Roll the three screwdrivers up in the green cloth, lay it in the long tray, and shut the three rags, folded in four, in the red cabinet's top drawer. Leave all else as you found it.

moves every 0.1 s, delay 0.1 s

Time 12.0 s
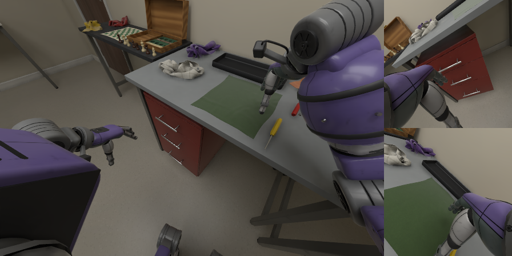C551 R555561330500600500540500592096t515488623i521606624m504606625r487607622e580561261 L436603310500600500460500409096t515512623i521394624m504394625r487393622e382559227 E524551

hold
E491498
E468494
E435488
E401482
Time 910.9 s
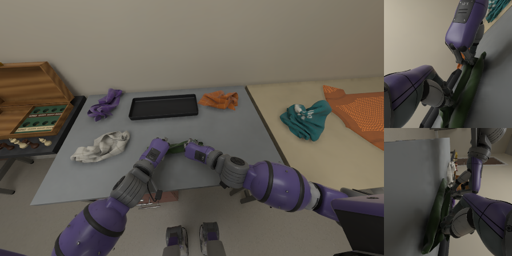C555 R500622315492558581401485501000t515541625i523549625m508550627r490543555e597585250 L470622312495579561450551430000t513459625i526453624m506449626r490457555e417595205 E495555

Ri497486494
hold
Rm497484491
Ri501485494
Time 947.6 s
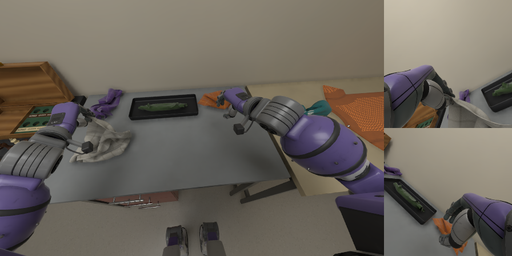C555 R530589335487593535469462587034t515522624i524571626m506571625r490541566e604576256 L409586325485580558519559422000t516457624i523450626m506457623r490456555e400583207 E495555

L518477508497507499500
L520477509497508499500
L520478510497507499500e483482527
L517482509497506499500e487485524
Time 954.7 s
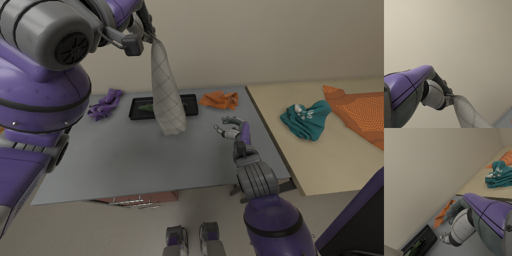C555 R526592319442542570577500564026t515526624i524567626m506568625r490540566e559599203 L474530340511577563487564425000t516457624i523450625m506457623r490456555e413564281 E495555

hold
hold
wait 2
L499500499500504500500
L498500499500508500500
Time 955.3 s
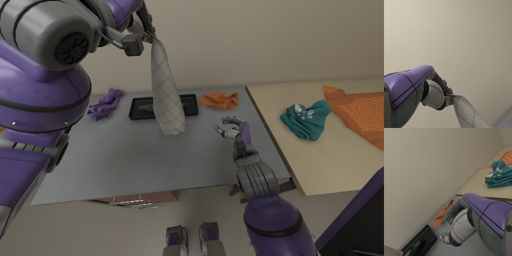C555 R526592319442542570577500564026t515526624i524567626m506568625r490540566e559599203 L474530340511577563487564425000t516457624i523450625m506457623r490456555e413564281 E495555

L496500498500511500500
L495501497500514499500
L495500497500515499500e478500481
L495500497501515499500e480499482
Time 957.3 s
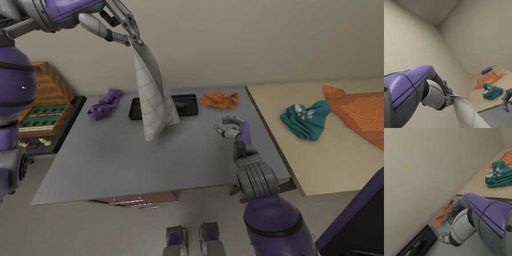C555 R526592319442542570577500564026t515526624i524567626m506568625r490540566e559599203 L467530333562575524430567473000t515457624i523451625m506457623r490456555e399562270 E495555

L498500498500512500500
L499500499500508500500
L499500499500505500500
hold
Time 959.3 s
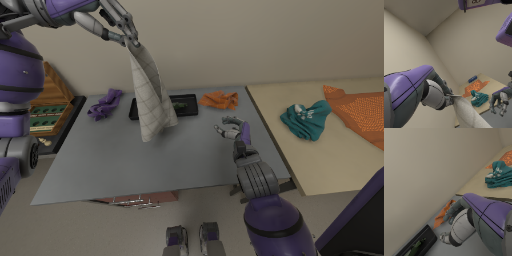C555 R526592319442542570577500564026t515526624i524567626m506568625r490540566e559599203 L466530332566574511427567488000t515457624i523451625m506457623r490456555e403561275 E495555

hold
hold
hold
hold
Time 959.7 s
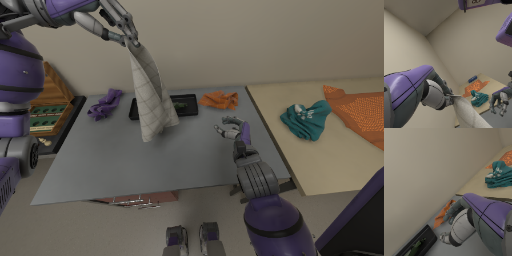C555 R526592319442542570577500564026t515526624i524567626m506568625r490540566e559599203 L466530332566574511427567488000t515457624i523451625m506457623r490456555e403561275 E495555

hold
hold
hold
hold
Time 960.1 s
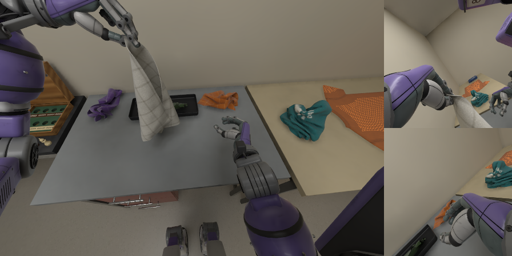C555 R526592319442542570577500564026t515526624i524567626m506568625r490540566e559599203 L466530332566574511427567488000t515457624i523451625m506457623r490456555e403561275 E495555

hold
hold
hold
hold
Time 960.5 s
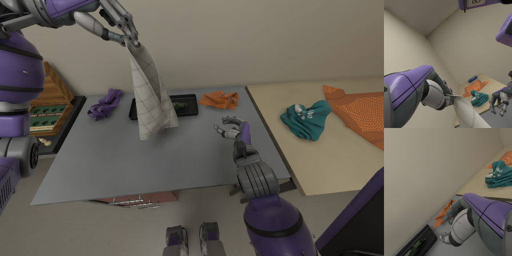C555 R526592319442542570577500564026t515526624i524567626m506568625r490540566e559599203 L466530332566574511427567488000t515457624i523451625m506457623r490456555e403561275 E495555

hold
hold
hold
hold
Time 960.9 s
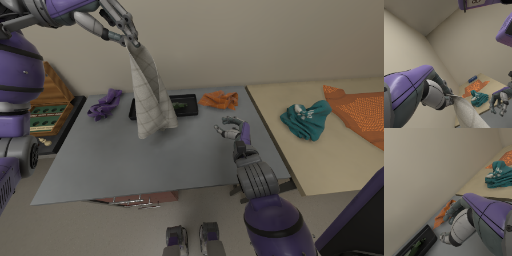C555 R526592319442542570577500564026t515526624i524567626m506568625r490540566e559599203 L466530332566574511427567488000t515457624i523451625m506457623r490456555e403561275 E495555

hold
hold
hold
hold
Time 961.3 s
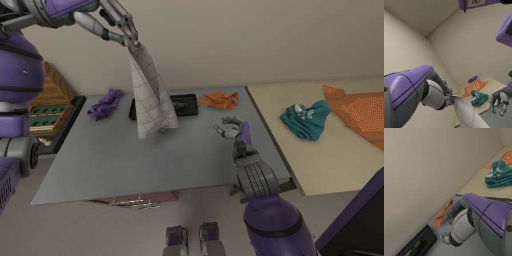C555 R526592319442542570577500564026t515526624i524567626m506568625r490540566e559599203 L466530332566574511427567488000t515457624i523451625m506457623r490456555e403561275 E495555

hold
hold
hold
hold
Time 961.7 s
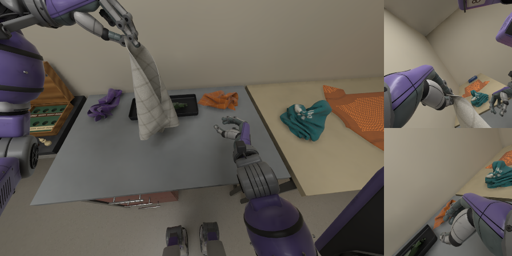C555 R526592319442542570577500564026t515526624i524567626m506568625r490540566e559599203 L466530332566574511427567488000t515457624i523451625m506457623r490456555e403561275 E495555

hold
hold
hold
hold
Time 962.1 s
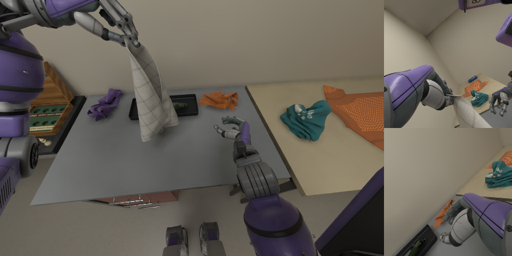C555 R526592319442542570577500564026t515526624i524567626m506568625r490540566e559599203 L466530332566574511427567488000t515457624i523451625m506457623r490456555e403561275 E495555

hold
R497500506500496501500e517501511 L500500500500502500500
R495499512501491501500e530501523 L500500501500504500500
R494498518501487501500e536501531 L501500502500506500500
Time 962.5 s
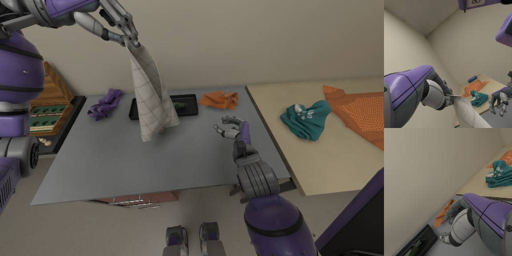C555 R526592320440542569576500566026t515526624i523567626m506568625r490540566e562599205 L466530332566574511427567488000t515457624i523451625m506457623r490456555e403561275 E495555

R492496520501485502500e538498536 L500500501500508500500
R490494519501484502500e539494537 L500499500500509500500
R489494515501484501500e538490535 L500500500500509500500
R489494510502484502500 L500501501500508500500
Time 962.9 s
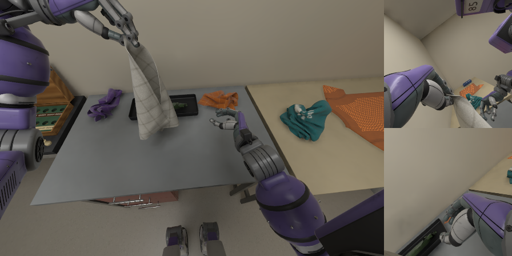C555 R522590327427539555561501580026t515526624i523567626m506568625r490540566e577598219 L466530332567574504426567496000t515457624i523451625m506457623r490456555e406559278 E495555

R489493507502483502500 L500500501500508500500
R488492503501484503500 L500499501500507501500
R487490501501484503500 L500500501500507501500
R486489500500484503500 L500500501500506500500
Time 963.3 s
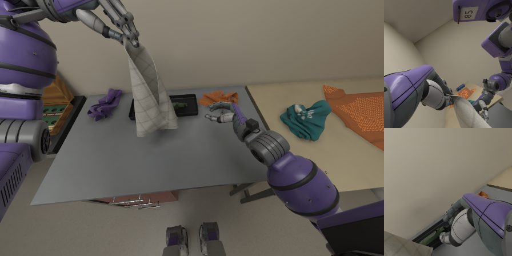C555 R516587330415536538540500592026t515526624i523567626m506568625r490540566e591592231 L466530332567574496426567505000t515457624i523451625m506457623r490456555e409556282 E495555

R485488500500483503500 L500500501500506500500
R484487500501483504500 L500500501500506500500
R483486500501484504500 L500500500500507500500
R482485499501484504500 L500500500500507500500
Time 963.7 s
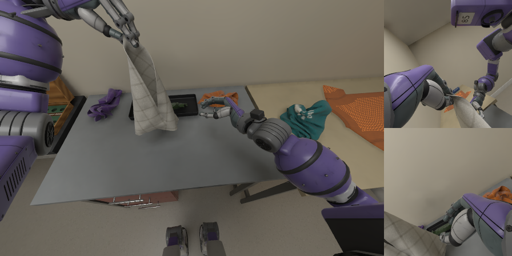C555 R509582329406531516517501598026t515526624i523567626m506568625r490540566e601582244 L466530332566574490427567512000t515457624i523451625m506457623r490456555e411554285 E495555

R482484498501484503500 L500500501500506500500
R485486498500487503500 L501500501500505500500
R489490498500491502500 L500500500500504500500
R495495499500495501500
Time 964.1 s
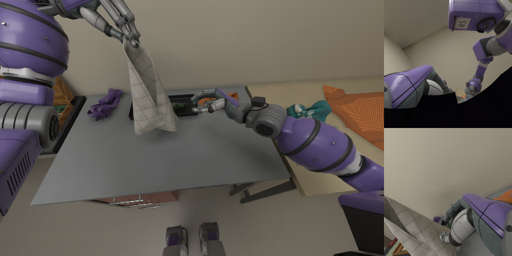C555 R502576328404527496496500600026t515526624i523567626m506568625r490540566e607571258 L467530332565574484428567518000t515457624i523451625m506457623r490456555e414552288 E495555

L500500500
hold
hold
hold
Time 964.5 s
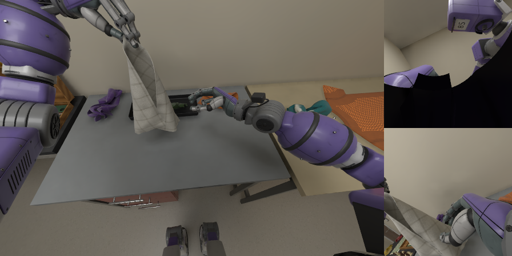C555 R501574327404526492492500600026t515526624i523567626m506568625r490540566e608568260 L466530332565574483428567519000t515457624i523451625m506457623r490456555e415551288 E495555

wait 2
R494492498500501499500 L500500502
R488482497500503499500 L499500505
R484474496500506498500e481522503 L499500507500499500500
R482471496500507498500 L499500508
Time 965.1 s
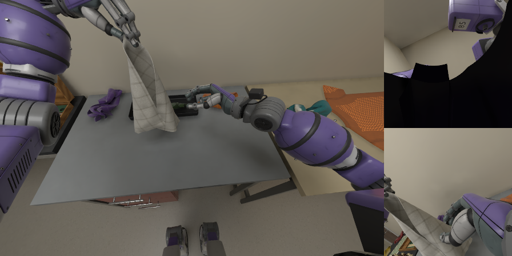C555 R498570327404527494494500600026t515526624i523567626m506568625r490540566e605572260 L466531333565574483428567519000t515457624i523451625m506457623r490456555e415550289 E495555

R481470496500507498500 L499499509
R481472496500507498500 L499500509500499500500
R482475497500507498500 L500500508
R483478497500507498500 L500500506
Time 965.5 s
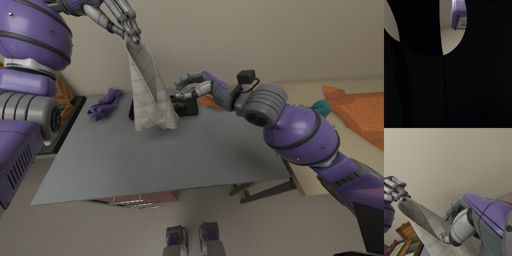C555 R490558325405530504505501600026t515526624i523567626m506568625r490540566e594580266 L466531337565574483428567518000t515457624i523451625m506457623r490456555e417548290 E495555

R484481497500507498500 L500500505500499501500
R484485497500507498500 L499500504
R485491497500506498500 L499500503500499500500
R486495498500506498500 L500500502
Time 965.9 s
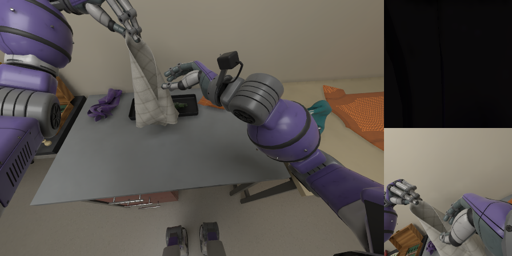C555 R483550325407533514515501599026t515526624i523567626m506568625r490540566e581584274 L466530339565574484428567517000t515457624i523451625m506457623r490456555e418546291 E495555

R487498499
R487499501
R489501503
R490502504
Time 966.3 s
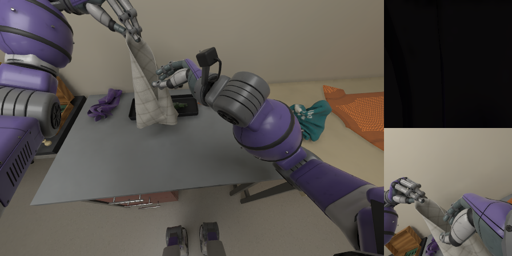C555 R478550325408534518519500598026t515526624i523567626m506568625r490540566e571585278 L466530340565574484428567517000t515457624i523451625m506457623r490456555e418546292 E495555

R490502504
R490502505
R489502504e493499504
R489503503
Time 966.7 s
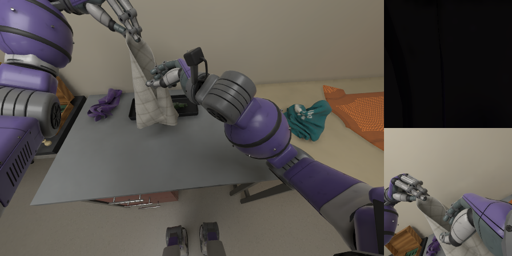C555 R473551327408534518519500598026t515526624i523567626m506568625r490540566e567586279 L466530340565574484428567517000t515457624i523451625m506457623r490456555e418546292 E495555

R490504503500499500500
R489504503500497500500
R488505502500496500500
R488505502500496500500
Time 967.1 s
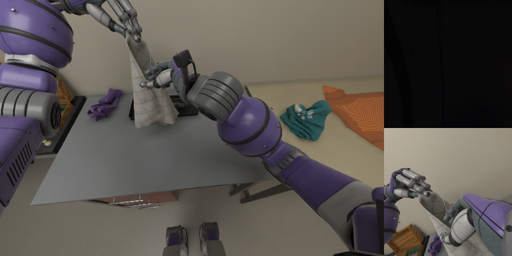C555 R469552328407534515516500599026t515526624i523567626m506568625r490540566e564586280 L466531340565574484428567517000t515457624i523451625m506457623r490456555e418546292 E495555

R488506502500496500500
R488506501500496500500
R490505500500497500500
R493504500500498500500
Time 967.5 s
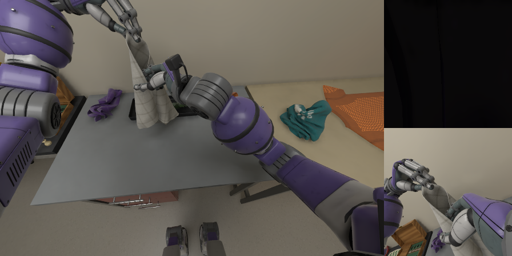C555 R463555328407534510511500599026t515526624i523567626m506568625r490540566e562586281 L466531340565574484428567517000t515457624i523451625m506457623r490456555e418546291 E495555

hold
R499501501500499500500
hold
hold
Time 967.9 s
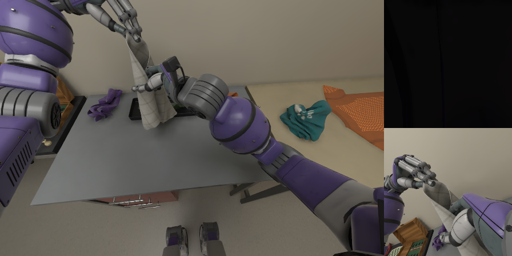C555 R462556328406534508509500600026t515526624i523567626m506568625r490540566e562586281 L466531340565574484428567517000t515457624i523451625m506457623r490456555e418546292 E495555

hold
hold
hold
hold
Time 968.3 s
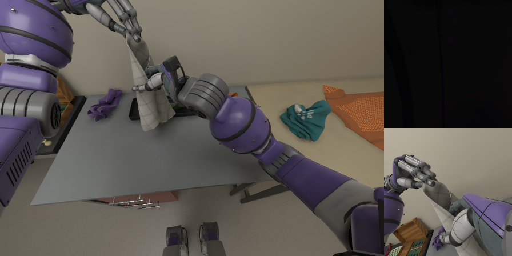C555 R462556328406534508509500600026t515526624i523567626m506568625r490540566e562586281 L466531340565574484428567517000t515457624i523451625m506457623r490456555e418546292 E495555

hold
hold
hold
hold
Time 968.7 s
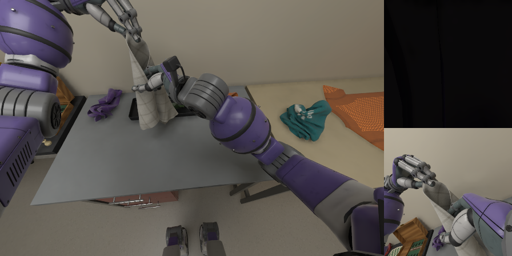C555 R462556328406534508509500600026t515526624i523567626m506568625r490540566e562586281 L466531340565574484428567517000t515457624i523451625m506457623r490456555e418546292 E495555

hold
hold
hold
hold
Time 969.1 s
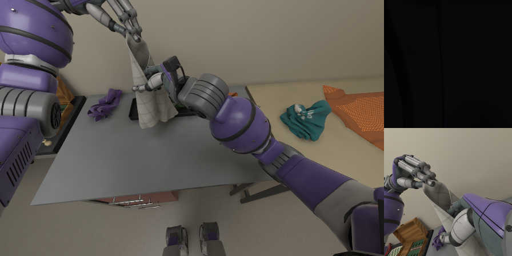C555 R462556328406534508509500600026t515526624i523567626m506568625r490540566e562586281 L466531340565574484428567517000t515457624i523451625m506457623r490456555e418546292 E495555

hold
hold
R500504498
R501508497
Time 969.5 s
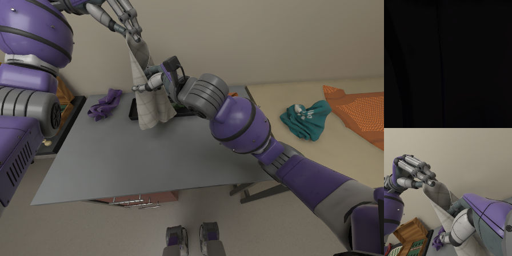C555 R462556328406534508509500600026t515526624i523567626m506568625r490540566e562586281 L466531340565574484428567517000t515457624i523451625m506457623r490456555e418546291 E495555

R501512496
R501513495
R501515494e506506491
R501515495e507505491
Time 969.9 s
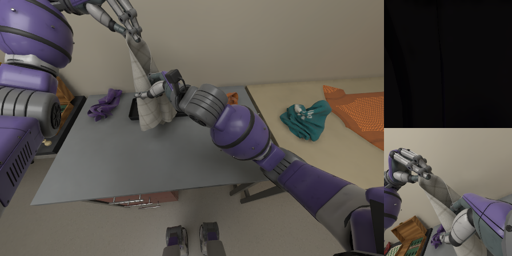C555 R462561326406534508509500600026t515526624i523567626m506568625r490540566e563588277 L466531340565574484428567517000t515457624i523451625m506457623r490456555e418546291 E495555

R501515496500499501500
R501515496501498502500
R502515497501498502500
R503516497500498502500
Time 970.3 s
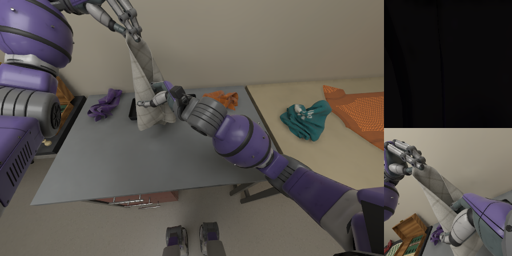C555 R463567324406532507507500600026t515526624i523567626m506568625r490540566e566591273 L466530340565574484428567517000t515457624i523451625m506457623r490456555e418546291 E495555

R503516497500497503500
R503515497500497503500
R504515497500497503500
R504515498500497503500
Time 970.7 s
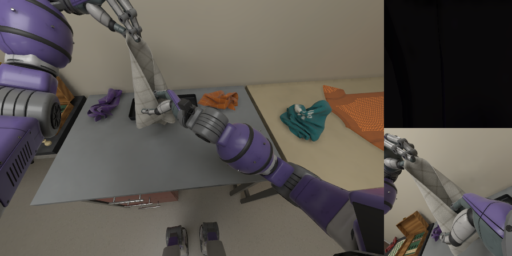C555 R464573323404529503503500600026t515526624i523567626m506568625r490540566e570592268 L466530340565574484428567517000t515457624i523451625m506457623r490456555e418546291 E495555

R503513498
R503509499500499501500
R502505499500499501500
hold
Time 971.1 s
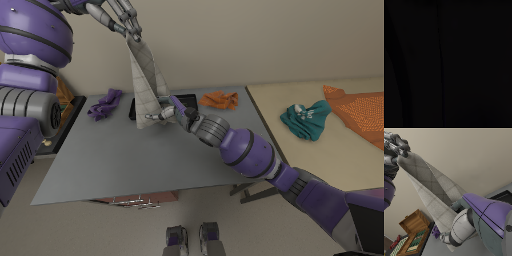C555 R465578322404526501500500600026t515526624i523567626m506568625r490540566e574593265 L466530340565574484428567517000t515457624i523451625m506457623r490456555e418546292 E495555

hold
hold
hold
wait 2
R501503500
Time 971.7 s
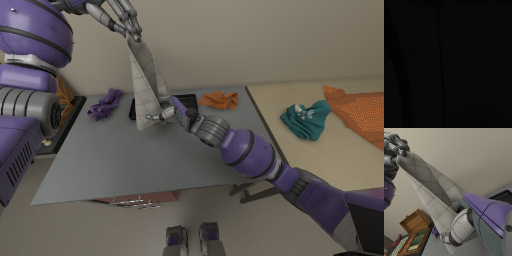C555 R466578322403526500500500600026t515526624i523567626m506568625r490540566e574593264 L466530340565574484428567517000t515457624i523451625m506457623r490456555e418546291 E495555

R502506499
R504510498
R505511498e507499495
R505512498
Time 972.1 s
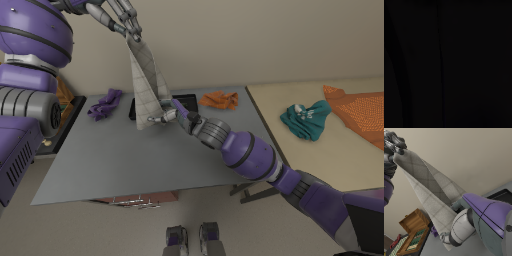C555 R467581322403526500500500600026t515526624i523567626m506568625r490540566e575593263 L466530340565574484428567517000t515457624i523451625m506457623r490456555e418546292 E495555

R505512498
R505512498
R506512498
R506512498
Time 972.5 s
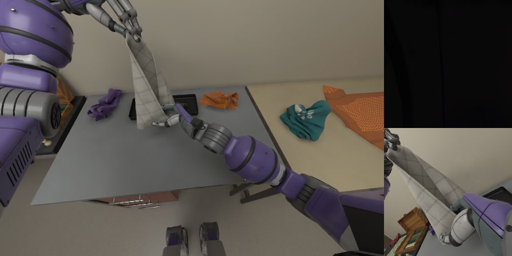C555 R469586321403526500500500600026t515526624i523567626m506568625r490540566e578593260 L466531340565574484428567517000t515457624i523451625m506457623r490456555e418546292 E495555

R505511498
R504510498
R503507499
R502504500
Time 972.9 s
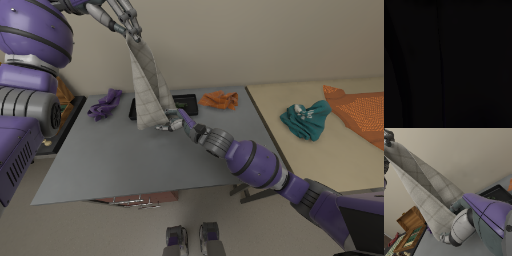C555 R471591320403526500500500600026t515526624i523567626m506568625r490540566e580594257 L466531340565574484428567517000t515457624i523451625m506457623r490456555e418546292 E495555

hold
hold
hold
hold
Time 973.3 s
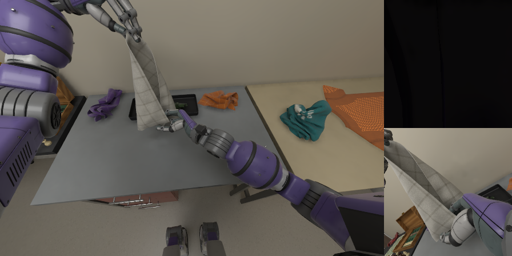C555 R471591320403526500500500600026t515526624i523567626m506568625r490540566e580594257 L466531340565574484428567517000t515457624i523451625m506457623r490456555e418546292 E495555

hold
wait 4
Rt500501500i500499500
R500501501t500505500i500495500m500496500
Rt500505500i500495500
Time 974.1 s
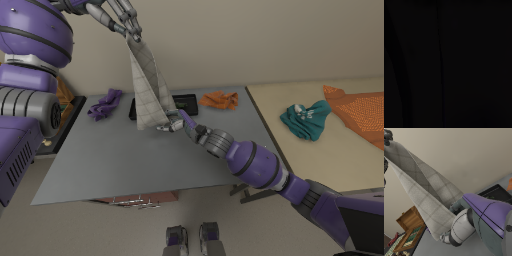C555 R471591320403526500500500600026t515526624i523567626m506568625r490540566e580594257 L466531340565574484428567517000t515457624i523451625m506457623r490456555e418546292 E495555

R501502502t500505500i500494500m500496500
R502502503t500504500i500494500m500496500
R502502504t500504500i500494500m500496500
R502502503t500504500i500494500m500496500
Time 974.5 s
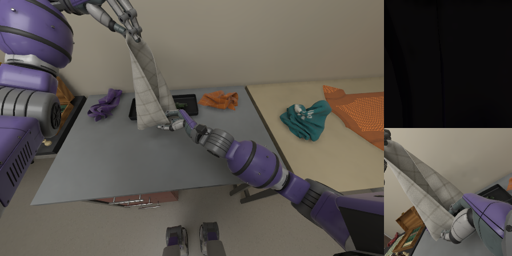C555 R472592321403526500500500600014t515532624i524560626m506563625r490540566e580593257 L466531340565574484428567517000t515457624i523451625m506457623r490456555e418546292 E495555

R501502502t500504500i500494500m500496500
R501502502t500505500i500494499m500496500
Rt500505500i500493499m500495500
Rt500505500m500495500
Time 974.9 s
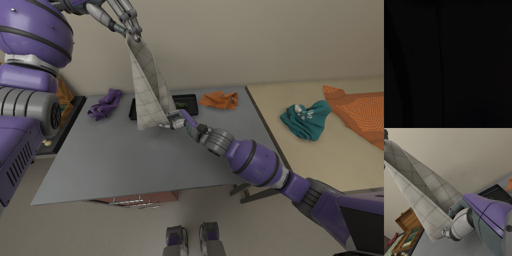C555 R472593322403526500500500600003t515537625i524552626m506558625r490540566e581593257 L466531340565574484428567517000t515457624i523451625m506457623r490456555e418546292 E495555

Rt500506500i500495499m500495500
Rt500507499m500495500
Rt500508499m500495500
Rt500503499m500494499
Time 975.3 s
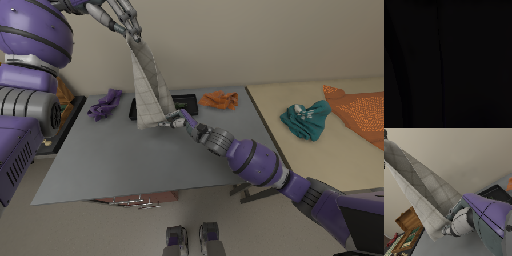C555 R472593322403526500500500600000t515540626i525550626m506553626r490540566e581593257 L466531340565574484428567517000t515457624i523451625m506457623r490456555e418546292 E495555

Rt501514495i497493497m499494496r500500499
Rt502525490i495488495m499489493r500500497
Rt504534484i494485493m498486491
Rr500500497
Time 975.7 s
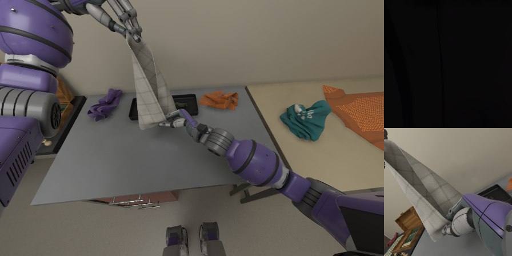C555 R472593322403526500500500600000t515540625i525549625m507552626r490541565e581593257 L466531340565574484428567517000t515457624i523451625m506457623r490456555e418546292 E495555

Rr500500497
hold
Rt504532485i496484493r500500497
hold
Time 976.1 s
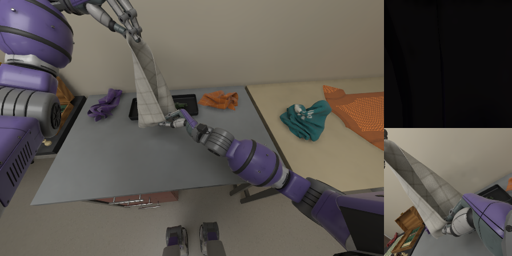C555 R472593322403526500500500600000t515541625i523549625m508551626r490541561e581593257 L466531340565574484428567517000t515457624i523451625m506457623r490456555e418546292 E495555

Rr500501497
hold
Rr500501498
Rr500501498
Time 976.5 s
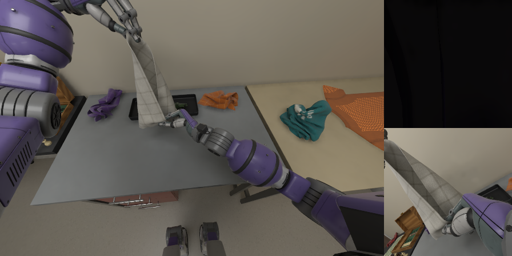C555 R472593322403526500500500600000t515541625i523548625m508551626r490541558e581593257 L466531340565574484428567517000t515457624i523451625m506457623r490456555e418546292 E495555

hold
Rr500501499
R503498500501500499500 L498500499500498500500
R509496501502501496500 L496500498499494500500
